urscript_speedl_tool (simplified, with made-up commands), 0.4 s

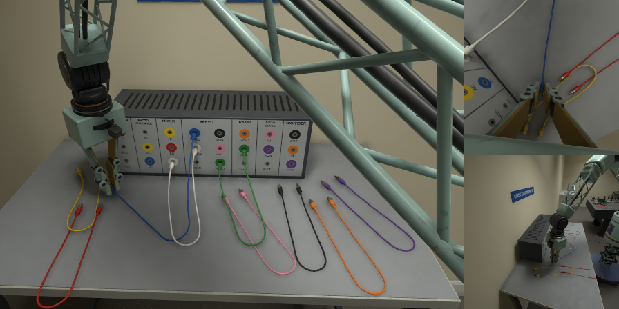R -340 583 734, -4 100 4, -69 0 -72, 12. Base. Camera 619, 0 55 84, 100 0 0

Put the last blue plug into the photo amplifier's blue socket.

speedl(in_tool([0.013, -0.042, -0.075, 0.04, 0.01, 0.58]), a=5)
rq_move(255)
set_base([0.000, 0.000, 0.000])
